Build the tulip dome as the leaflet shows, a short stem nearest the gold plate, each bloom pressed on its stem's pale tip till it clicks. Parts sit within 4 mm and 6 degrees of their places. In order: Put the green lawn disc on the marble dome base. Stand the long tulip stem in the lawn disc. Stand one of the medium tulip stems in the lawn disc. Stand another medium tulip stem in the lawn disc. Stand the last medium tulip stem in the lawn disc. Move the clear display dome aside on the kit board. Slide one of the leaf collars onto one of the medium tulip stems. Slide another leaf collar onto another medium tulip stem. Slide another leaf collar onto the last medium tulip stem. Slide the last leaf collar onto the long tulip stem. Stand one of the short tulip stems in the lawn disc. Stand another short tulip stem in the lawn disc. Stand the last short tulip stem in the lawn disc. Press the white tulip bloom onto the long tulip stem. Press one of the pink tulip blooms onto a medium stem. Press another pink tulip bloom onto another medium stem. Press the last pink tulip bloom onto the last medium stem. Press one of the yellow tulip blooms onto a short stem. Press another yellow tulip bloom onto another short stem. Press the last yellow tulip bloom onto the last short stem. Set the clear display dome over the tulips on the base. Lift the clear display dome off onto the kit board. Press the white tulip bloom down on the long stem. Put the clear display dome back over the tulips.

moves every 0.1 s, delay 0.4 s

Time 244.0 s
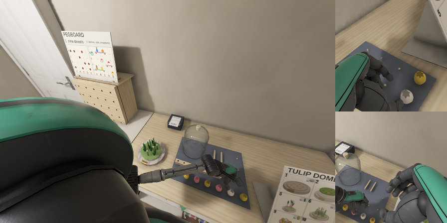C539 R599560281460591512529500596030t515524625i521569626m504570625r488570622l472572609e612554175 L577656303527591467422500438023t515480625i515427626m507457574r490460566l479461560e461608288 E542538

hold
hold
L500500500
hold
L500501499
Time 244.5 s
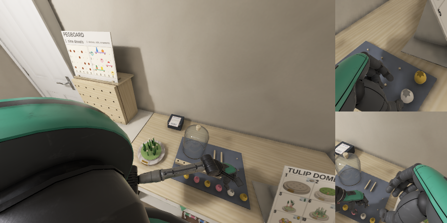C539 R599560281460591512529500596030t515524625i521569626m504570625r488570622l472572609e612554175 L577657304527591467422501438023t515480625i515427626m507457574r490460566l479461560e461608288 E542538

L501507497499500500500
L503514493
L504520491e506500500
L505523490e507499504
L505522492e507499503
L504517493
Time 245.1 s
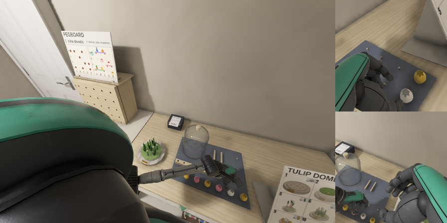C539 R599560281460591512529500596030t515524625i521569626m504570625r488570622l472572609e612554175 L577659302527590466422500438023t515480625i515427626m507457574r490460566l479461560e462609287 E542538

L503509496
hold
hold
Lt500496500i500503500
